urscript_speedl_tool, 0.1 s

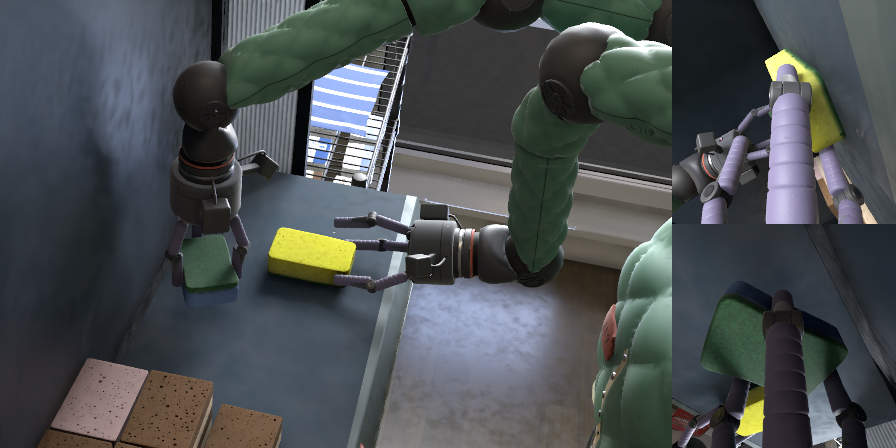R -84 867 1005, 0 100 0, -97 0 23, 71. L 93 887 1076, -96 19 18, 19 98 -4, 72. Camera 927, 6 62 78, 100 -9 0

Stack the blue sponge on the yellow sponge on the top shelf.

speedl(in_tool([-0.026, -0.009, 0.000, 0.01, 0.01, -0.26]), a=5) # right
rq_move(81) # right
speedl(in_tool([0.000, 0.000, 0.000, 0.00, 0.00, 0.00]), a=5) # left
rq_move(75) # left
